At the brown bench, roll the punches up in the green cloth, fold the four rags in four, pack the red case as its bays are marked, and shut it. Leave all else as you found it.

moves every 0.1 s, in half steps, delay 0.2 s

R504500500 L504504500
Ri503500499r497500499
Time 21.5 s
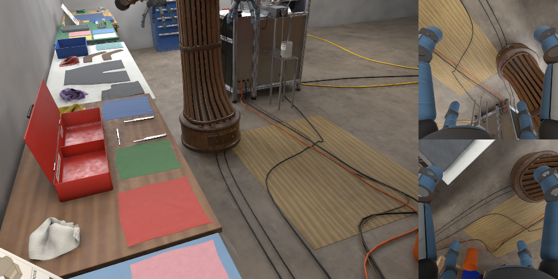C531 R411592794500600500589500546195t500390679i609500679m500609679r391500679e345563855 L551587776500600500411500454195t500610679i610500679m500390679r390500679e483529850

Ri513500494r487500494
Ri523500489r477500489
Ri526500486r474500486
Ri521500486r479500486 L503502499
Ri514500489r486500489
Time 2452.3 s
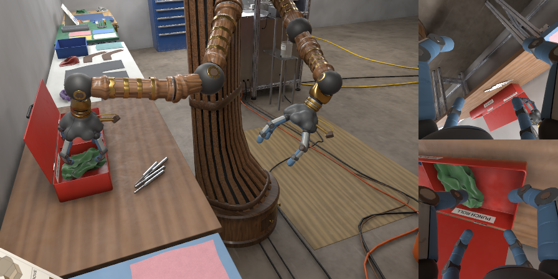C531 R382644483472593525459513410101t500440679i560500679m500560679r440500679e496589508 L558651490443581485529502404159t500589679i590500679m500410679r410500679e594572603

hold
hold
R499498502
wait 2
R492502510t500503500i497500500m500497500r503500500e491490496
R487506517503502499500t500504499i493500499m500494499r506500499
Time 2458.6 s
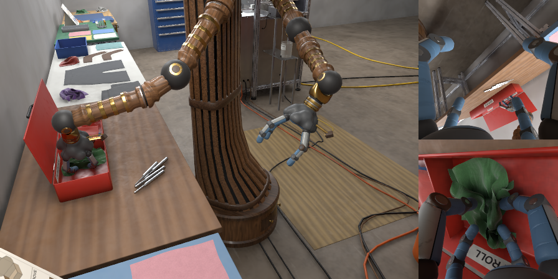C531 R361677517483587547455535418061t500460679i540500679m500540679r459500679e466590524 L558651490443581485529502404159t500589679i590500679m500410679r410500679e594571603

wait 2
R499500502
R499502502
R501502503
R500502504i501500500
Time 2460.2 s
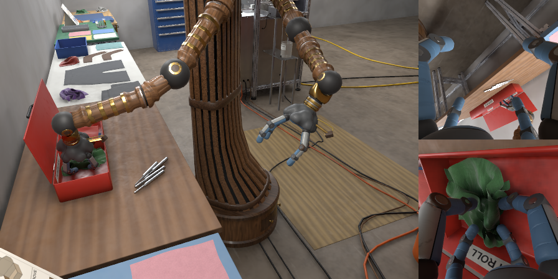C531 R362677514482587547454535418060t500460679i539499678m499539679r459500679e466589524 L558651490443581485529502404159t500589679i590500679m500410679r410500679e594571603

R508500490m501503501
R506500489
R506500489m502504501
R506500489i505503502
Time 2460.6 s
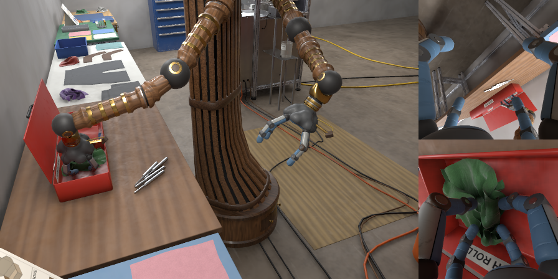C531 R363677512482587547454535418060t500460679i539499678m499539679r459500679e466589523 L558651490443581485529502404159t500589679i590500679m500410679r410500679e594571603

R507500488
R507500488
R507500488m503504501
R507500488i506504502
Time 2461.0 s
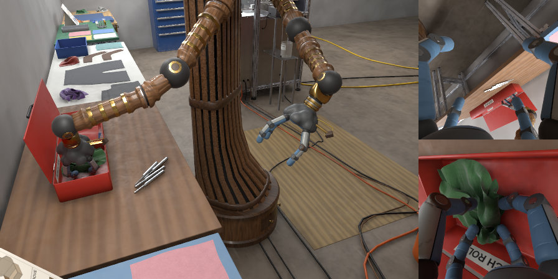C531 R364677509483587547454535418060t500460679i539499679m499540679r459500679e466588523 L558651490443581485529502404159t500589679i590500679m500410679r410500679e594571603

R507500488
R506500489498500499500m503504501
R506502489496500499500
R506502489494500498500
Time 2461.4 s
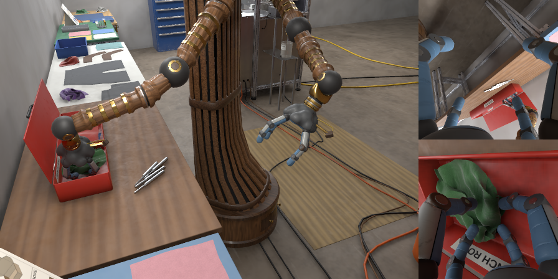C531 R365677506483587547454535418061t500460679i540499679m500540679r459500679e466587522 L558651490443581485529502404159t500589679i590500679m500410679r410500679e594571603

R506502489494498498500
R506502489494498498500i506504502m502504501
R507502488494500498500i506504501
R506502489494500498500i507504501
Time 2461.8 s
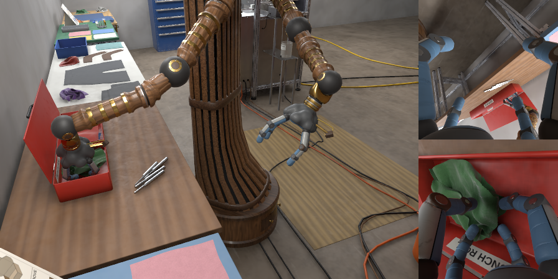C531 R366677503483588544455533417061t500460679i540500679m500541679r459500679e466586521 L558651490443581485529502404159t500589679i590500679m500410679r410500679e594571603

R506502489494500498500
R508504490494500498500
R508502490494500498500
R505502491494500498500i506503502
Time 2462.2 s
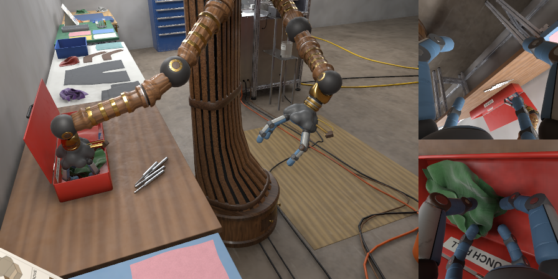C531 R367678500485590541456531416061t500460679i541501678m500541679r459500679e466586520 L558651490443581485529502404159t500589679i590500679m500410679r410500679e594571603

R506502489494500498500
R506504489494500498500i505502502
R506504489494500498500
R507502488494500498500
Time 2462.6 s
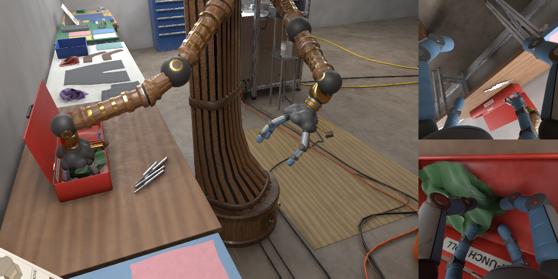C531 R369678498486592537456528415062t500460679i541501678m500541679r459500679e467586520 L558651490443581485529502404159t500589679i590500679m500410679r410500679e594571603

R507502488494500498500
R507502488494500498500
R508502490494500498500i506503502
Rm501503502
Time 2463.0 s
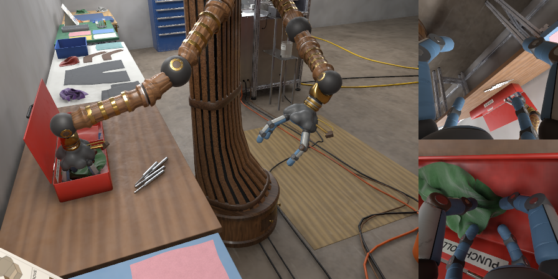C531 R370678495487593534456526414061t500460679i541500679m500541679r459500679e467585519 L558651490443581485529502404159t500589679i590500679m500410679r410500679e594571603

R503502499
hold
hold
Ri505503502m502504501
R501500503
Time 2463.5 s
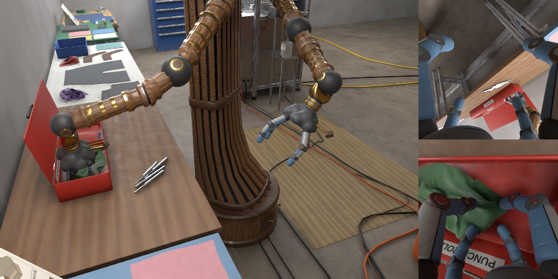C531 R370678494488594532457524413061t500460679i541500679m500540679r459500679e468585519 L558651490443581485529502404159t500589679i590500679m500410679r410500679e594571603

R501482503
R501464503i505502502e509490486
R499452504i500499500m500499500e511486483
R501450503t500498500i498498499m499499499r498500500
R506452500499500502500i497498498
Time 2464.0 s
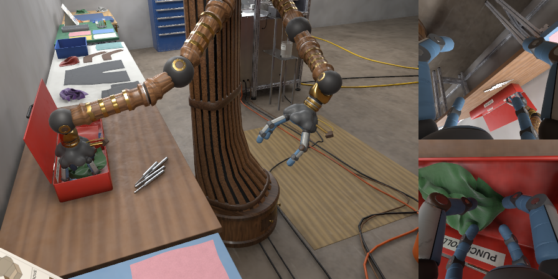C531 R370673493488594532457524413064t500460679i545503681m501543680r459500679e470585517 L558651490443581485529502404159t500589679i590500679m500410679r410500679e594571603

R510454495499498504500t500498500i499499499m499500499
R513458494499498504500t500498499i501499499m499502499r498500500
R514458492499498504500t500498500m500502500r498500500
R512456492498498506500t500497500i503500500m500503500r497500500
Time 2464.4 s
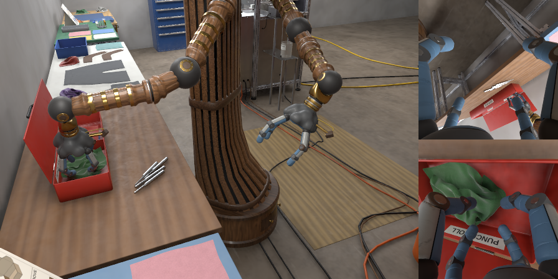C531 R372663492486594531457522412065t500458679i543501679m500542679r458500679e476585513 L558651490443581485529502404159t500589679i590500679m500410679r410500679e594571603

R512456492498498506500t500497500i503500500m500503500r497500500
R513456494499498504500t500497500i503500500m500503500r497500500
R514458492500498504500t500498500m500503500
R513466488500498504500t500496500i504500500m500504500r496500500
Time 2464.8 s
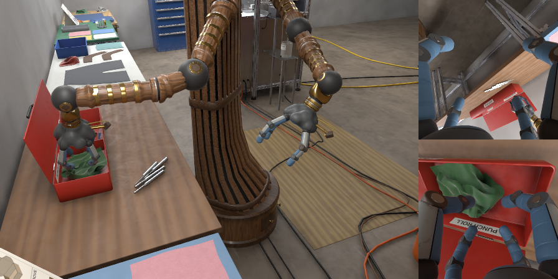C531 R375654490482594529458519411072t500454679i546500679m500545679r454500679e483586511 L558651490443581485529502404159t500589679i590500679m500410679r410500679e594571603

R516478485499500504500t500497500i503500500e519492488
R517482483498500506500t500494500i506500500m500506500r494500500
R518482481498498506500t500498500i503500500m500503500r497500500
R517482483499498504500t500494500i506500500m500506500r494500500
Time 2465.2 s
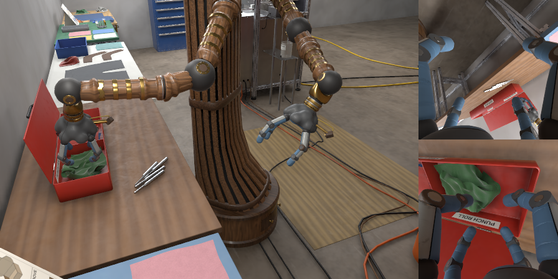C531 R378648486478594528458517411080t500450679i549500679m500549679r451500679e489586508 L558651490443581485529502404159t500589679i590500679m500410679r410500679e594571603

R516482485499498504500t500498500i503500500m500503500r497500500
R517482483498498506500t500493500i507500500m500507500r493500500
R517482483
R510488491499498502500
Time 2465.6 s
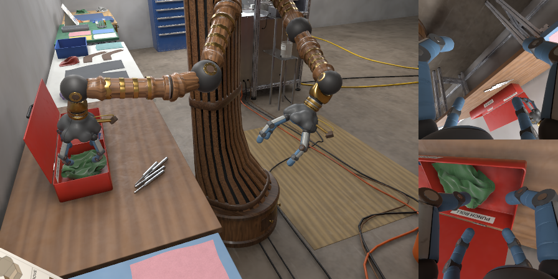C531 R382644482474593526459514410090t500445679i555500679m500555679r445500679e494586507 L558651490443581485529502404159t500589679i590500679m500410679r410500679e594571603

hold
hold
hold
R539506515493490495500t500505500i495500500m500495500r505500500
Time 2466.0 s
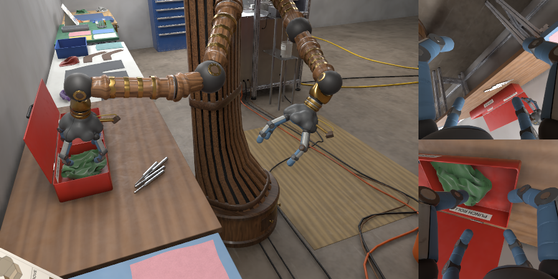C531 R383642480472593525459513409100t500440679i560500679m500560679r441500679e497587507 L558651490443581485529502404159t500589679i590500679m500410679r410500679e594571603

R581512524486478491500t500508500i492500500m500492500r508500500
R596514528485472490500t500512500i488500500m500488500r512500500
R596514529485472488500t500502499i497500499m500497499r503500499e582548533
R594516529485472488500t500506498i491500498m500491498r509500498e574544536
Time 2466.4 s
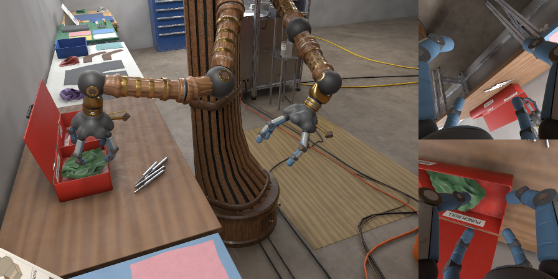C531 R394644482474595516470508405088t500446679i554500679m500554679r446500679e506592509 L558651490443581485529502404159t500589679i590500679m500410679r410500679e594571603

R592518528485472488500t500504500i496500500m500496500r504500500e567542542
R592518528488472487500t500510501i491500501m500491501r509500501
R589518525488474487500t500509501i490500501m500491501r509500501
R567526514494480487500t500511500i489500500m500489500r511500500
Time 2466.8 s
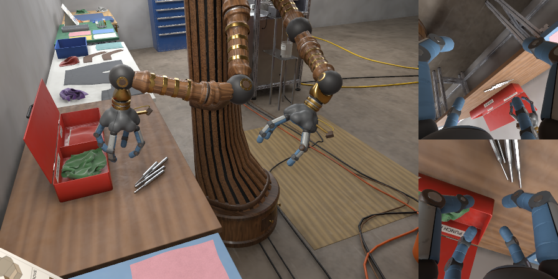C531 R415648487479598500491498400073t500454678i546500678m500546678r454500678e524604518 L558651490443581485529502404159t500589679i590500679m500410679r410500679e594571603

R545538506502486490500t500502499i497500499m500497499r503500499
R534544500504488491500t500506498i492500497m500492497r508500497
R532542501504488491500t500504500i496500500m500496500r504500500
R532540501504488491500t500503501i497500501m500498501r502500501e509506510
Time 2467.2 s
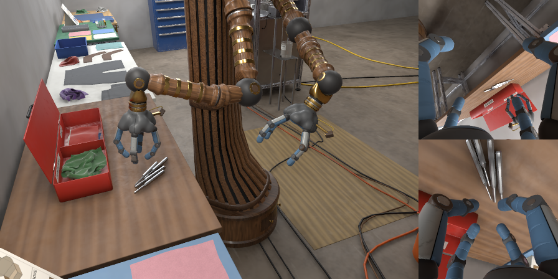C531 R429655489486599495505495400054t500463678i537500678m500537678r463500678e532611528 L558651490443581485529502404159t500589679i590500679m500410679r410500679e594571603

R533540502504490491500t500499501i502500501m500502501r498500501
R534540500505490491500t500504499i494500498m500494498r506500498
R530540500505490493500t500501500i499500500m500499500r501500500
R518534503502492494500t500502499i496500499m500497499r503500499
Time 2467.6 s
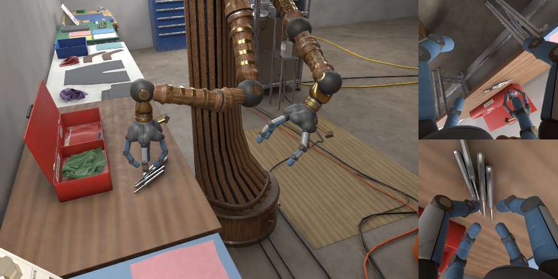C531 R435663488492600496513497401048t500466679i533500679m500534678r466500678e535613532 L558651490443581485529502404159t500589679i590500679m500410679r410500679e594571603

R506526502500498494500t500506498i492500497m500492497r508500497
R499524504500500494500t500499501i502500501m500501501r499500501
R497524503501500496500
R497524501501500496500
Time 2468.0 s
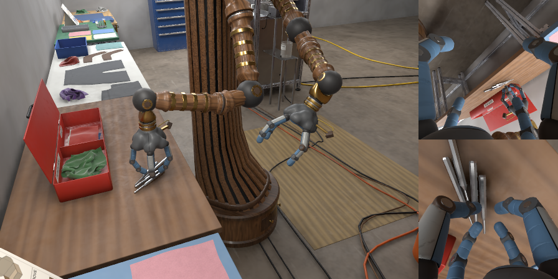C531 R440671488497600499517499402037t500472677i527500676m500528676r472500676e535615534 L558651490443581485529502404159t500589679i590500679m500410679r410500679e594571603

R499522502501500496500
R499514504e496494492
R499506502
R499504502
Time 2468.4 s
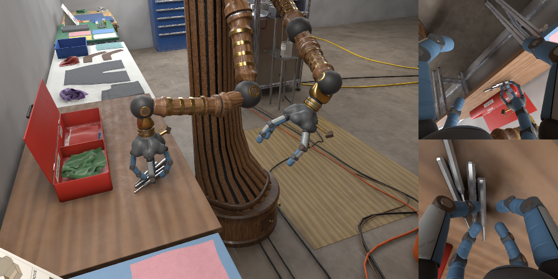C531 R440677488500600500518500402045t500468679i532500679m500532678r468500678e533615534 L558651490443581485529502404159t500589679i590500679m500410679r410500679e594571603

R499504502
R499504502
R501504503
R502504501t500499500
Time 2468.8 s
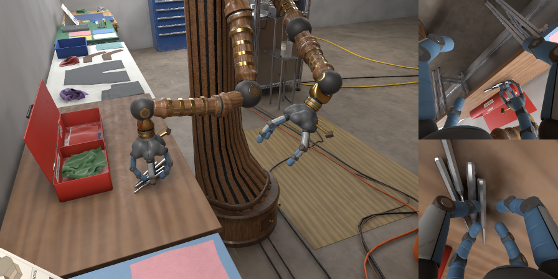C531 R440678488500600500518500402045t500468679i533500679m500532678r468500678e533615534 L558651490443581485529502404159t500589679i590500679m500410679r410500679e594571603

R503504499
R503504499t500498501
R504504500t500498501
R504504500t500497501
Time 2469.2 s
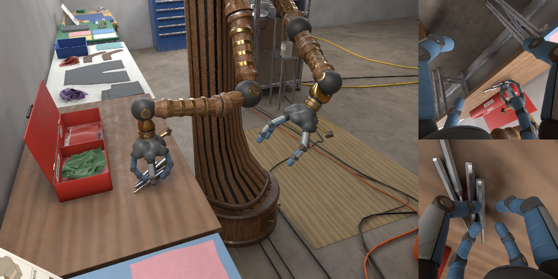C531 R440678488499600500517501402044t500469678i533500679m500532678r468499678e533615534 L558651490443581485529502404159t500589679i590500679m500410679r410500679e594571603

R504506500
R504508500r500502500
R504508500t500497502r499502501
R504508500
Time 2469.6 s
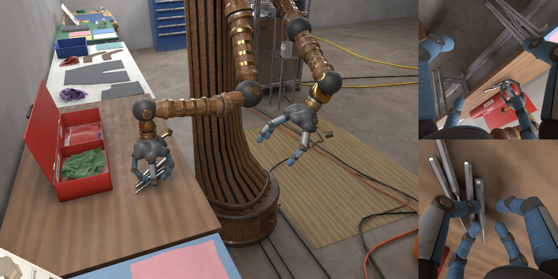C531 R441679487499600500518500402045t500468678i533500679m500532678r467499678e534615534 L558651490443581485529502404159t500589679i590500679m500410679r410500679e594571603

R504506501
R504506501r501500499
R504508500
R503506499r501500500
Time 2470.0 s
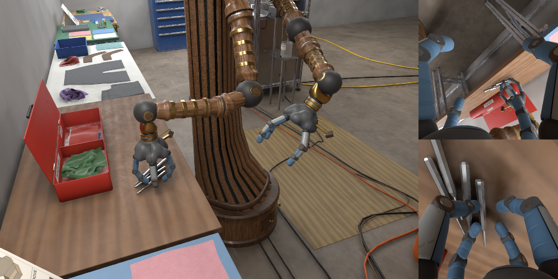C531 R442680487499600500518500402046t500467679i533500679m500532678r466500679e534615535 L558651490443581485529502404159t500589679i590500679m500410679r410500679e594571603

R502502501
R502500501t500501500
R502502501
Rt500502499
hold
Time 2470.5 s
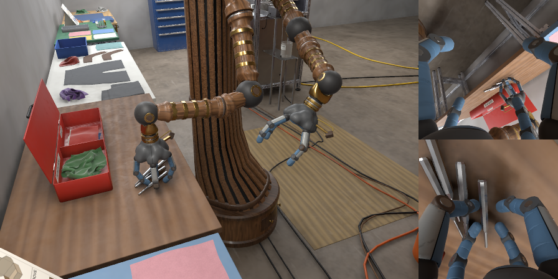C531 R443681486499600500518500402047t500465680i533500679m500532678r467500679e535615535 L558651490443581485529502404159t500589679i590500679m500410679r410500679e594571603

Rt500502499
hold
Ri498500500m500498500r503500500
Rt500503499i497500499m500497499r504500499
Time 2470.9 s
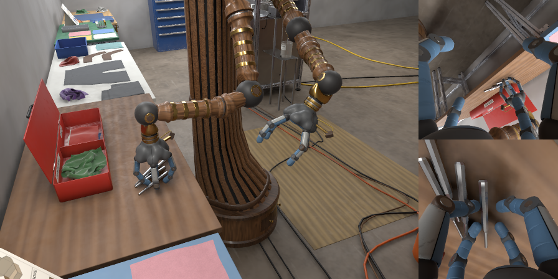C531 R443681486499600500518500402046t500467679i533500679m500532678r467500679e535615535 L558651490443581485529502404159t500589679i590500679m500410679r410500679e594571603

Rt500507497i490500496m500491496r510500496
Rt500512495i484500493m500485493r516500492
Rt500511495i485500493m500486493r515500492
Rt500507497m500490496r510500495
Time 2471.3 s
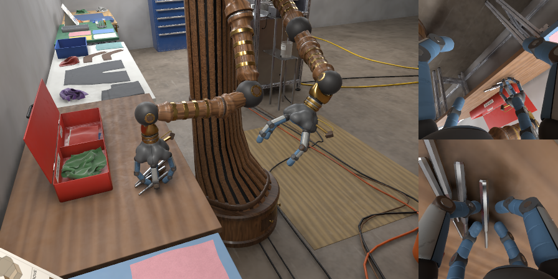C531 R443682486499600500518500402039t500470678i529500677m500529677r471500678e535615535 L558651490443581485529502404159t500589679i590500679m500410679r410500679e594571603

Rr506501498
hold
hold
hold
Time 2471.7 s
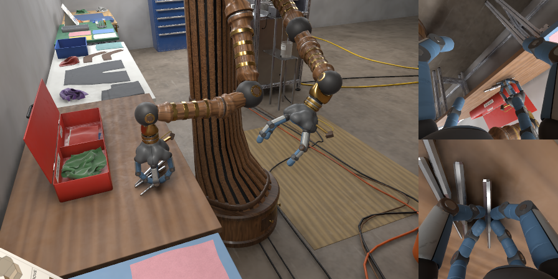C531 R443682486500600500518500402019t500479674i518501673m501518673r482498673e535615535 L558651490443581485529502404159t500589679i590500679m500410679r410500679e594571603

hold
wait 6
R499496504
R499494504
R499492502
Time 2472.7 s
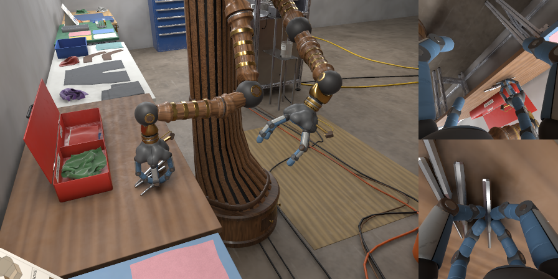C531 R443682486500600500518500402019t500479674i518501673m502518673r483498673e535615535 L558651490443581485529502404159t500589679i590500679m500410679r410500679e594571603

R499490502
R499490502t500498502i501499501m498501501r499502501
R501488503
R501484503t500499501
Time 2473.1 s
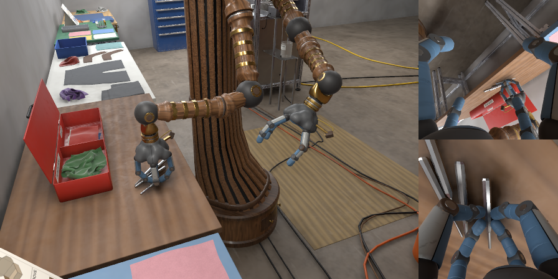C531 R443681486500600500518500402018t500480674i518501673m502518673r483498673e535615535 L558651490443581485529502404159t500589679i590500679m500410679r410500679e594571603

R499480502t500501499i498499499m499498498r503501498
R499480504t500503498i497500498m499496497r505501497
R499486504t500503498i495500497m499494496r506501496
Ri497500498m499494497
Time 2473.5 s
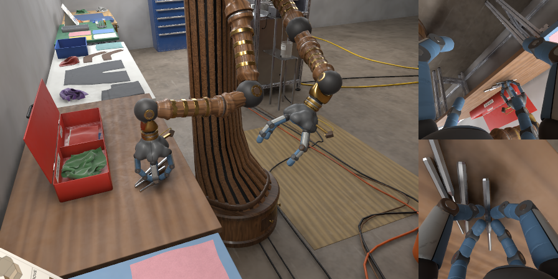C531 R443678486500600500518500402022t500478675i518500673m501519674r481499674e535615535 L558651490443581485529502404159t500589679i590500679m500410679r410500679e594571603

Ri498500500m498495498
Rr505502498
hold
hold
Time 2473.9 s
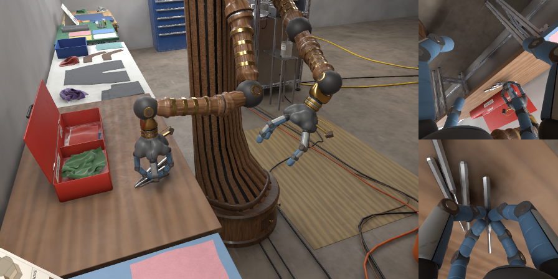C531 R443676486500600500518500402017t500481673i514500671m502518673r483498673e535615534 L558651490443581485529502404159t500589679i590500679m500410679r410500679e594571603

hold
hold
R497486501
R494474500499500504500e502492488
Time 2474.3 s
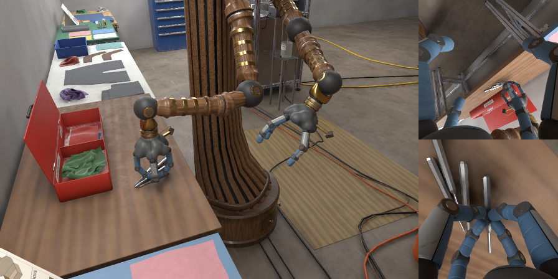C531 R443676486500600500518500402017t500481673i514500672m502518674r483498674e535615534 L558651490443581485529502404159t500589679i590500679m500410679r410500679e594571603

R494468500
R494468500497500503500
R493470502496500505500
R490470503498500506500
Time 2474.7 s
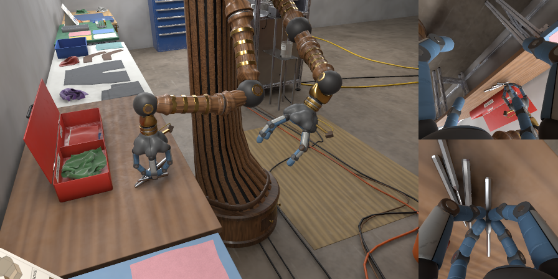C531 R442673486498600500518500402017t500481673i514500672m502518674r483498674e536614533 L558651490443581485529502404159t500589679i590500679m500410679r410500679e594571603

R483472511499504504500
R475474521499508504500
R471474527499510504500
R471472527497510503500e492494488
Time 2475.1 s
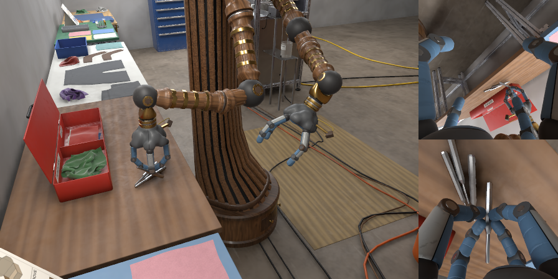C531 R440666486495600498517499401017t500481673i514500672m502518674r483498673e536614533 L558651490443581485529502404159t500589679i590500679m500410679r410500679e594571603

R471474527497510503500e492494486
R471474527498510506500e489496489
R469474527498510506500e488496491
R469472525497508503500
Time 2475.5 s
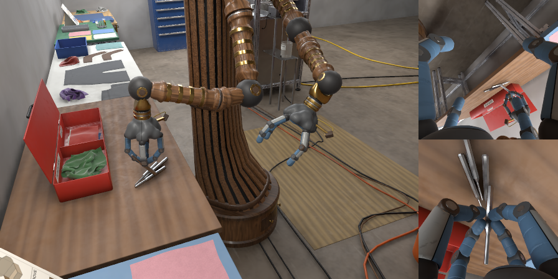C531 R433661491492600496509497400017t500481673i514500672m502518674r484497673e534613531 L558651490443581485529502404159t500589679i590500679m500410679r410500679e594571603

R471474526497508503500
R469476525499510504500
R462482522499512502500
R454490519498512499500
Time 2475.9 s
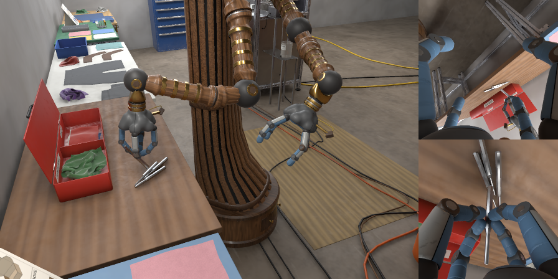C531 R427656496489599495503495400017t500481673i514500672m502518674r484497673e531612530 L558651490443581485529502404159t500589679i590500679m500410679r410500679e594571603

R451496518499512497500
R449494517501512498500e461478473
R451494518500512500500e461478473
R451494518498512499500
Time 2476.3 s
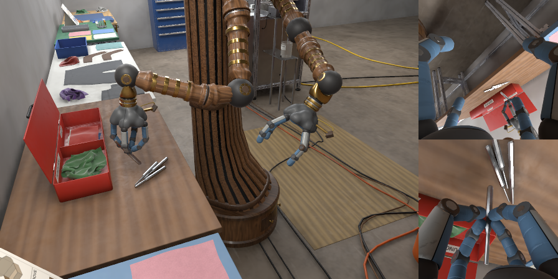C531 R418654500489599495493495400017t500481673i514500672m502518674r484497673e523610526 L558651490443581485529502404159t500589679i590500679m500410679r410500679e594571603

R451494516498512499500
R451492518499512497500
R451494518499512497500
R451494518498512499500
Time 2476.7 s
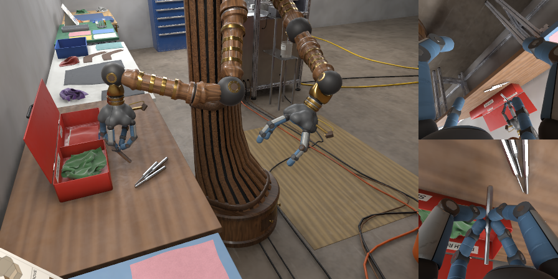C531 R407653503490599496484495401017t500481673i514500672m502518674r484497673e514606521 L558651490443581485529502404159t500589679i590500679m500410679r410500679e594571603

R451494516500512500500
R451494516500512500500e454474485
R451494518499512497500e452472486
R451494518499510497500e452476491
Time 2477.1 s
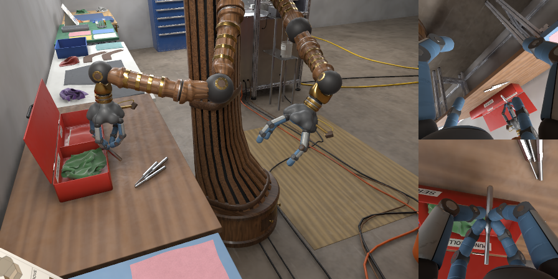C531 R396652507491600497475495403017t500481673i514500672m502518674r484497673e504602518 L558651490443581485529502404159t500589679i590500679m500410679r410500679e594571603

R454498521500508500500e456482497
R461500519500506500500
R480500514
R493498506
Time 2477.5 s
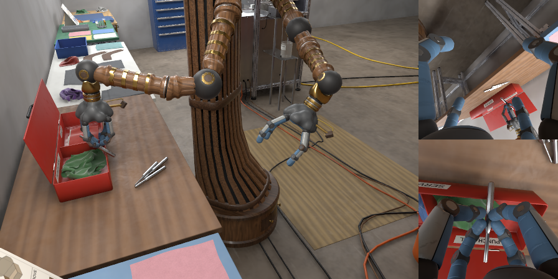C531 R385652510493600497468495405017t500481673i514500672m502518674r484497673e493596516 L558651490443581485529502404159t500589679i590500679m500410679r410500679e594571603

hold
hold
hold
hold
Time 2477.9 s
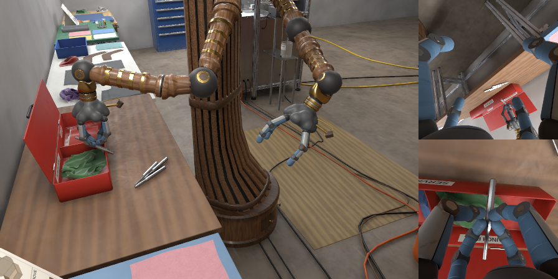C531 R383652511493600498467495406017t500481673i514500672m502518674r484497673e491595516 L558651490443581485529502404159t500589679i590500679m500410679r410500679e594571603

R482500513499504497500
R467502520499506497500
R459502523501506498500
R459502523501506498500
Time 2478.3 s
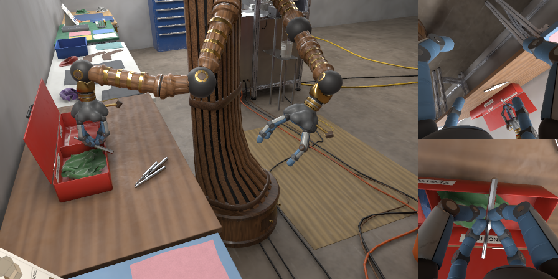C531 R382652512494600498465495406017t500481673i514500672m502518674r484497673e489595516 L558651490443581485529502404159t500589679i590500679m500410679r410500679e594571603

R459502523501506498500
R461502524501504498500
R462502522499504497500
R463504520498506499500
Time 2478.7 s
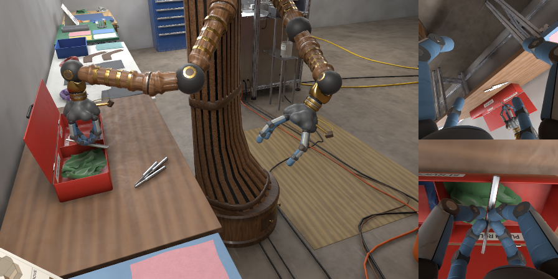C531 R372653517496600499461497408017t500481673i513500671m502518674r484497673e479592518 L558651490443581485529502404159t500589679i590500679m500410679r410500679e594571603

R475512514500504500500
R493520506e489498502
R501524503501500498500t500502500i498500499m498494497r505502497
R502526501m500497499r503500499
